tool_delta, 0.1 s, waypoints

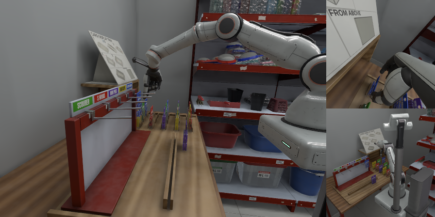R -103 198 1165, -18 98 1, 9 1 100, 48, tips 21 18 177, 21 114 178, 9 62 105, -14 57 94, -31 55 85. Base. Camera 356, 1 24 97, 100 -4 0

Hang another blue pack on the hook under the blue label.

R495500528500500500499t500500500i500500500m500500500r500500499l500501500 B500500500
